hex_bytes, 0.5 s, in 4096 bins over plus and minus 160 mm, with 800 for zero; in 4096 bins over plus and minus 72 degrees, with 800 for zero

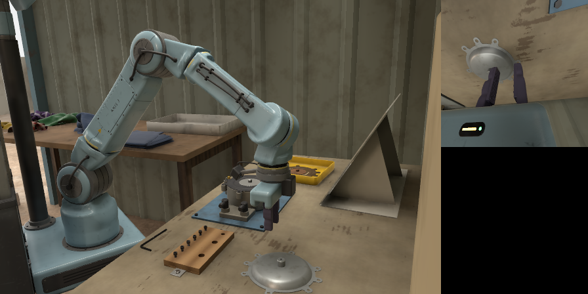R 97 330 685, 0 100 0, 46 0 89, 26. Base. Camera 405, -1 24 97, 100 4 0

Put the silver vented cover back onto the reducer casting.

64A54C90B7FD80580BA26800800800
